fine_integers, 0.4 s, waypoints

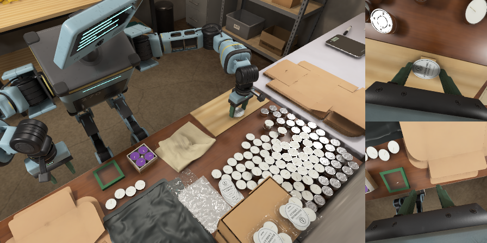R 464 -275 121, 0 -1 -100, 1 -100 1, 50. L 553 466 24, -1 0 -100, 1 -100 0, 69. Base. Camera 988 -159 789, -53 38 -76, 60 80 -2
46441,-27460,12126,31360,134,-46,5018,55255,46648,2439,-31412,-207,108,6926,0,0,0

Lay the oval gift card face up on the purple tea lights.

46446,-27445,12109,31360,133,-46,5018,55257,46431,4739,-31410,-209,98,6742,0,-2,0
